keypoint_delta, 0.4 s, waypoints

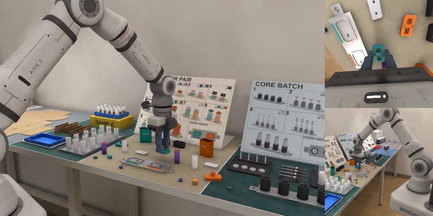R 3 359 976, 0 100 0, 62 0 78, 29. Base. Camera 1208, 0 21 98, 100 0 0

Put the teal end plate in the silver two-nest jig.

R436462481505500500492501499
